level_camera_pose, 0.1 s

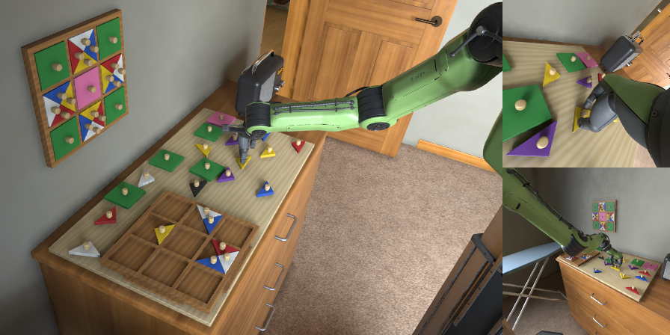R 61 763 1038, 0 100 0, -8 0 100, 13, tips 15 27 124, 16 66 126, 6 43 74, -10 40 66. Base. Camera 802, 7 61 79, 99 -11 0
R515691509500600500492500600013t500500500i500500500m500500500r500500500 B500500500

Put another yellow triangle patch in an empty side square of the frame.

R516691510500600500492500600008t500505500i500494500r500500499
